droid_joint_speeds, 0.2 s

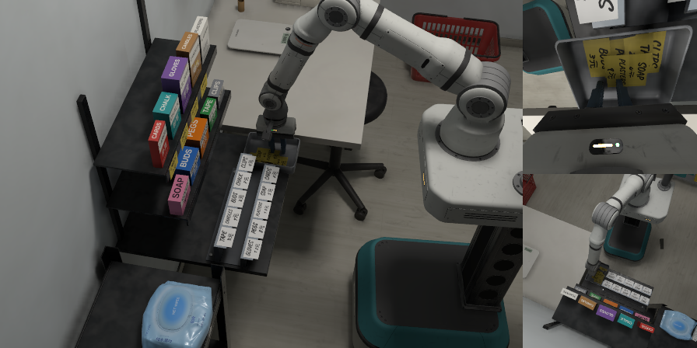R joints 14 61 99 -3 25 85, 559 -133 -1, -8 0 -100, 99 -11 -8, 22. Torso joints 585. Camera 487 1201 1446, 6 -65 -76, -100 -9 0

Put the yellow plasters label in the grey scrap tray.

[0.00, 0.00, 0.01, 0.00, -0.01, 0.00, 0.80, 0.000]
